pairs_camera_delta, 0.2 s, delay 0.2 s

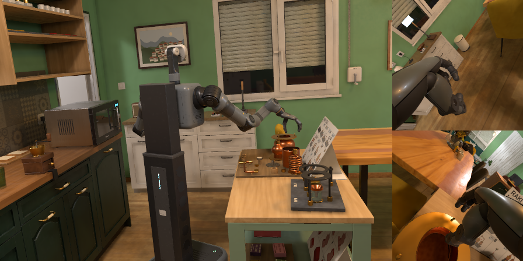R 640 -3 2434, 18 97 18, 97 -14 -21, 66, tips 17 6 123, 27 88 124, 6 88 125, -16 88 121. L -127 -119 2721, 8 98 20, -63 20 -75, 17, tips 17 -23 108, 26 -69 109, 6 -44 75, -13 -40 67. Base. Camera 1464, -8 -98 -20

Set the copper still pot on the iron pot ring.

R: position x=+2 y=+30 z=+7 grip=-1 thumb thumb_x=+0 thumb_y=+0 thumb_z=+0 index index_x=+0 index_y=+0 index_z=+0 middle middle_x=+0 middle_y=+0 middle_z=+0 ring ring_x=+0 ring_y=+0 ring_z=+0 | L: position x=+0 y=+0 z=+0 rotation rx=+0.0 ry=+0.1 rz=+0.0 thumb thumb_x=+0 thumb_y=+1 thumb_z=+0 index index_x=+0 index_y=+0 index_z=+0 middle middle_x=+0 middle_y=+0 middle_z=+0 ring ring_x=+0 ring_y=+0 ring_z=-1 | base forward=+0 left=+0 turn_left=+0.0
